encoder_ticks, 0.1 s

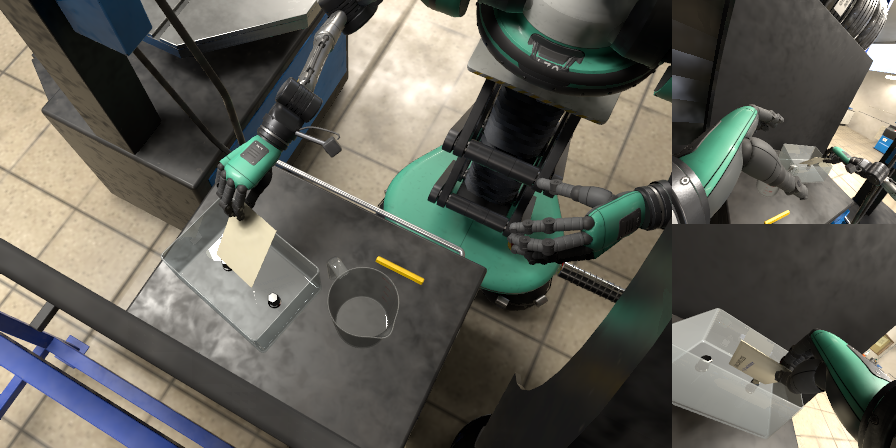R joints 1 41 8 123 12 -51 37, 550 -364 886, 50 -6 -86, 84 -20 50, 0, tips 15 43 124, 18 53 125, 4 53 125, -12 45 120, -27 51 109. L joints 16 36 3 143 -109 53 -131, 418 67 1097, 8 -92 -39, -93 7 -36, 96, tips 15 12 123, 21 -106 124, 4 -106 125, -13 -107 122, -28 -104 102. Torso joints 209. Camera 830 8 1826, -33 -21 -92, -48 88 -3
2060,2515,2137,3444,2187,1469,2465,0,15,43,124,18,53,125,4,53,125,-12,45,120,-27,51,109,2234,2454,2080,3675,802,2652,561,96,15,12,123,21,-106,124,4,-106,125,-13,-107,122,-28,-104,102,209

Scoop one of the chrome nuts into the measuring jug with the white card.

2086,2534,2127,3436,2220,1433,2459,0,17,69,112,20,33,115,5,45,121,-12,44,119,-27,51,109,2234,2454,2080,3674,802,2652,561,96,15,12,123,21,-106,124,4,-106,125,-13,-107,122,-28,-104,102,209
